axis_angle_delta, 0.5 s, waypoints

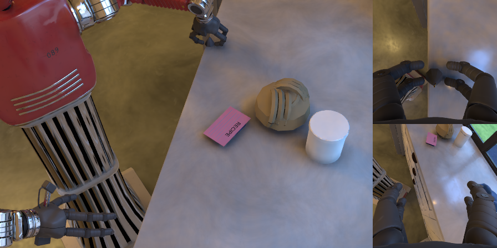R 543 -61 232, -7 74 -67, 87 38 32, 126, tips 18 -74 147, 18 74 147, -18 74 147, -18 -74 147. L 1 628 5, -15 22 -96, 74 67 4, 38, tips 18 27 131, 18 -27 130, -18 -28 131, -18 27 131. Camera 1138 -55 1212, -56 26 -79, 52 85 -9

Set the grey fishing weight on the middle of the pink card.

right position: 0.0 -0.1 0.0; rotation: 0.90 0.43 -0.08 0.1
left position: -0.4 0.2 -0.6; rotation: 0.44 -0.89 -0.07 18.0; gripper: 3.8; thumb: 0.0 0.0 0.0; index: 0.0 0.0 0.0; middle: 0.0 0.0 0.0; ring: 0.0 0.0 0.0
